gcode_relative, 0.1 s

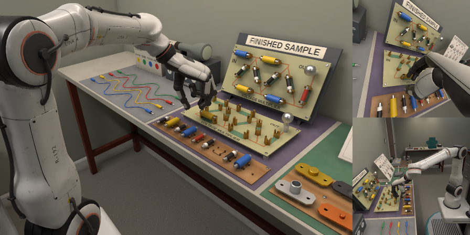R 564 169 68, 2 -1 -100, 86 -51 2, 26, tips 21 43 177, 33 90 178, 9 90 178, -14 57 90, -31 57 81. Base. Camera 29 -460 483, 51 71 -49, 79 -61 -5

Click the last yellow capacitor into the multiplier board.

G91 G1 X-6.8 Y5.3 Z0.1 A0.1 B-0.2 C-6.6 S26.2
